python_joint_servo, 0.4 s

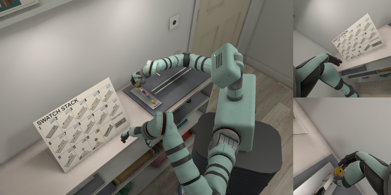R joints 70 46 -42 102 80 -124 115, 601 -177 74, -1 0 -100, 94 -35 -1, 30, tips 12 18 104, 21 61 105, 6 60 104. L joints 26 107 29 114 137 -109 73, 421 357 329, 0 0 -100, -100 0 0, 81, tips 13 10 103, 18 -89 104, 3 -90 105. Torso joints 167. Base. Camera 235 859 1184, 19 -64 -75, -96 -29 0
right.servo_j([1.215, 0.805, -0.725, 1.783, 1.398, -2.169, 2.012])
right.gripper.move(0.030)
right.move_thumb(0.012, 0.018, 0.104)
right.move_index(0.021, 0.061, 0.105)
right.move_middle(0.006, 0.060, 0.104)
left.servo_j([0.459, 1.869, 0.513, 1.988, 2.385, -1.899, 1.267])
left.gripper.move(0.081)
left.move_thumb(0.013, 0.010, 0.103)
left.move_index(0.018, -0.089, 0.104)
left.move_middle(0.003, -0.090, 0.105)
torso.move(0.167)
base.move(0.000, 0.000, 0.000)

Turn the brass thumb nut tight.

right.servo_j([1.076, 0.883, -0.533, 1.755, 1.458, -1.634, 0.897])
right.gripper.move(0.032)
right.move_thumb(0.012, 0.018, 0.103)
right.move_index(0.021, 0.062, 0.105)
right.move_middle(0.006, 0.062, 0.105)
left.servo_j([0.459, 1.870, 0.512, 1.987, 2.384, -1.897, 1.264])
